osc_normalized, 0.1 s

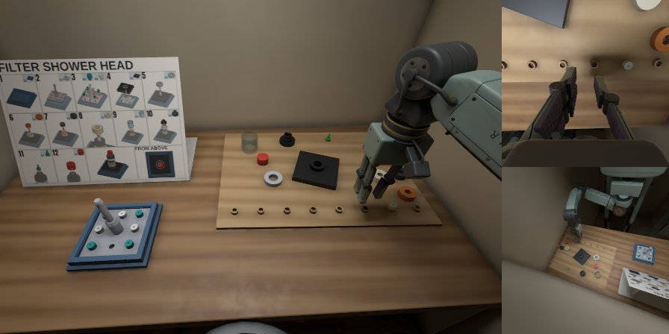R 553 -267 89, 0 1 -100, -5 -100 -1, 24. Base. Head -3 43. Camera 238 -4 464, 72 -4 -69, -5 -100 0

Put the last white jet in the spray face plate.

[0.006, -0.140, -0.014, 0.000, 0.000, -0.116, 0.59, 0.000, 0.000, 0.000, 0.000, 0.000]
